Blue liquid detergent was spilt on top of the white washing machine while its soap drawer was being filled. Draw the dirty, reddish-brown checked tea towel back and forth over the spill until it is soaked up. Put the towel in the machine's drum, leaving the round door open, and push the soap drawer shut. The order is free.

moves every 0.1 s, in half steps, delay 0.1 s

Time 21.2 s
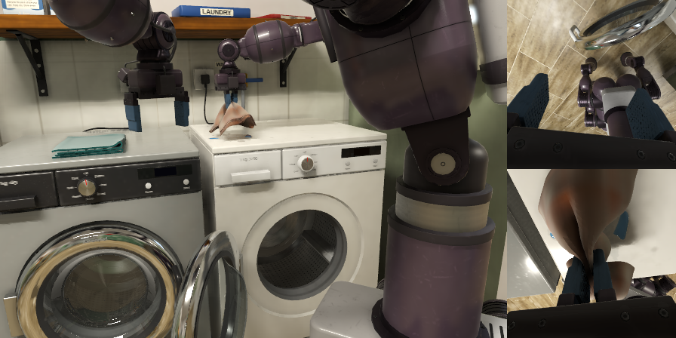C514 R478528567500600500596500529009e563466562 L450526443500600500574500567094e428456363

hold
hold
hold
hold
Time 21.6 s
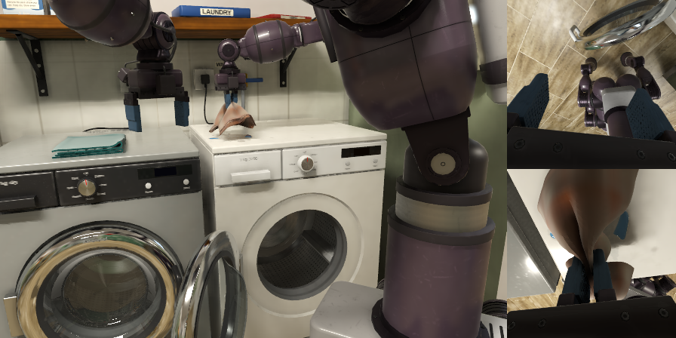C514 R478528567500600500596500529009e563466562 L450526443500600500574500567094e428456363

R474500491
R444502479
R423516470
R423536470
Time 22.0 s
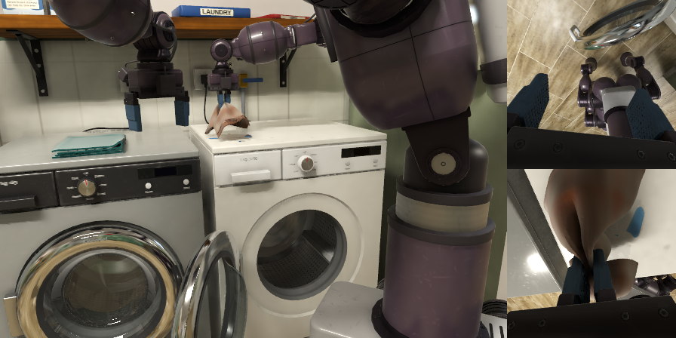C514 R470528564500600500596500529009e557468561 L450526443500600500574500567094e428456363

R448564480e444534481
R476584490e469538488
R496582499e488538493
R499566504e492532494
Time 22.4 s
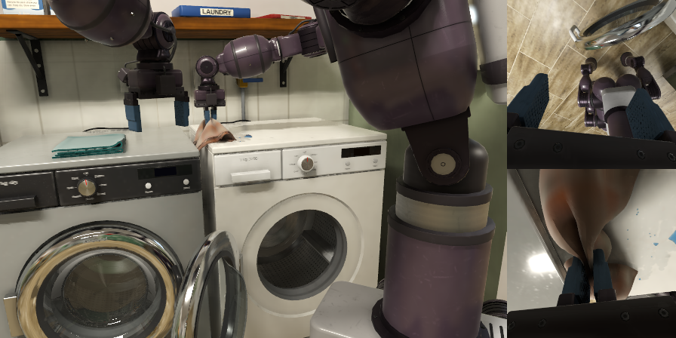C514 R461545561501600500596499529009e544478557 L450526443500600500574500567094e428456362

R497538524
R497518538
R508508512
R521508471
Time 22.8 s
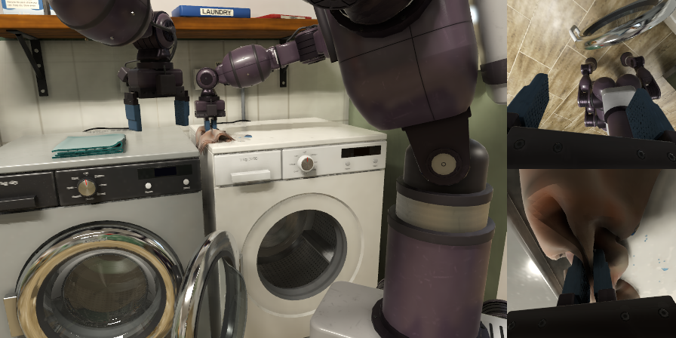C514 R460549565500600499596500529009e543480556 L450526443500600500574500567094e428456363

R529504448
R528506452
R513506494
R500506537
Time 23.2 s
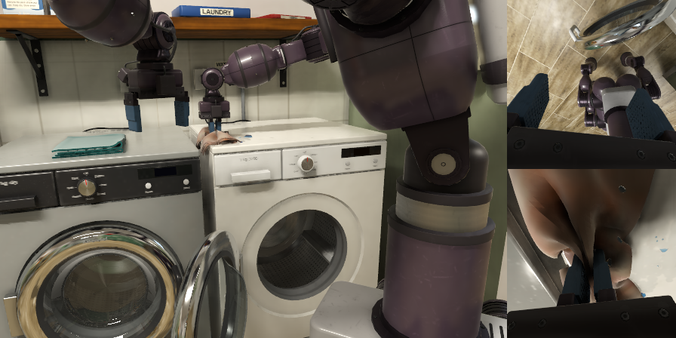C514 R465549557500600500596500529009e548479558 L450526443500600500574500567094e428456363

R495506556
R499504546
R510504507
R523500470e521486508
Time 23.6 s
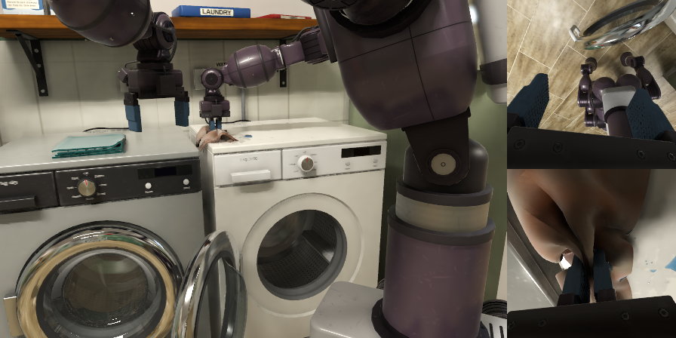C514 R464549565500600499596500529009e548480558 L450526443500600500574500567094e428456363

R524474460
R518444470
R513416488
R520406503
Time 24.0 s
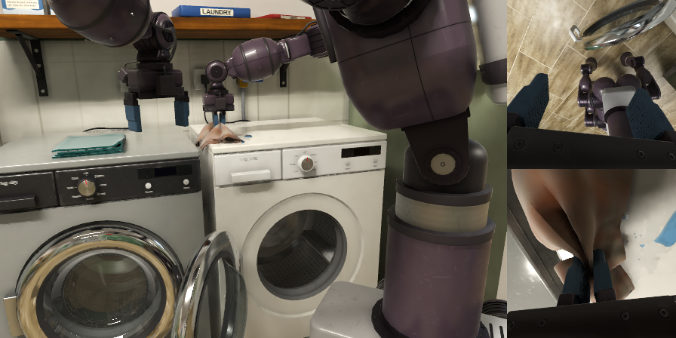C514 R468539560500600500596500529009e553473560 L450526443500600500574500567094e428456363

R549430519
R581470535e579462514
R598500542
R591516540
